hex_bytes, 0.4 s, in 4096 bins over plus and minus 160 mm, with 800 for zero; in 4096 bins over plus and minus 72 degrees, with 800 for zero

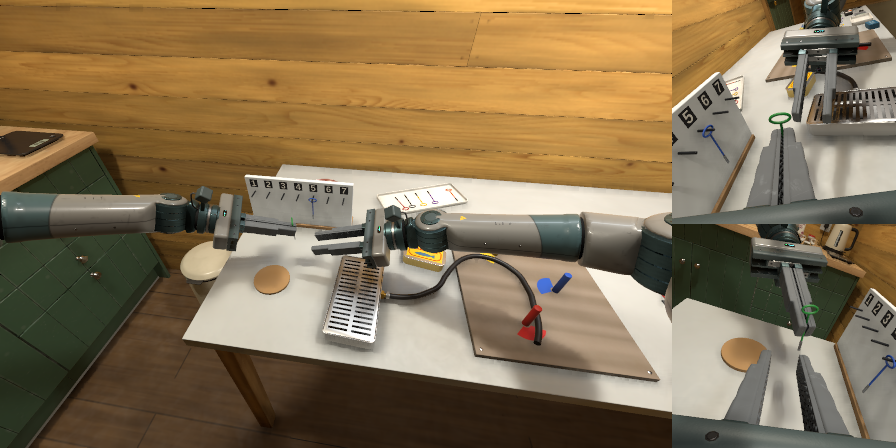R -39 478 481, -92 33 20, 15 -18 97, 30. L -110 462 511, 92 34 18, 14 15 -98, 1. Base. Camera 579, 0 66 75, 100 0 0

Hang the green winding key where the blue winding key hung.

7C5789570800800800C4273068776CA1A7C66EAFF3800800800
